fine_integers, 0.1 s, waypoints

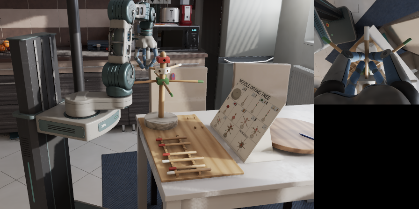R 177 412 1069, -1 0 -100, 84 55 0, 19, tips 0 -18 157, 20 0 157, 0 19 157, -18 0 157. Base. Camera 816 -1087 1439, -34 88 -34, 93 36 1
17668,41234,106881,-14907,-27580,-14,1885,0,-1843,15744,1955,0,15727,0,1943,15710,-1834,0,15697,0,0,0

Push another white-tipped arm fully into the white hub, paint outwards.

17673,41233,106886,-14910,-27583,-15,3262,0,-2643,15738,2648,0,15731,0,2680,15711,-2577,0,15695,-23,33,7
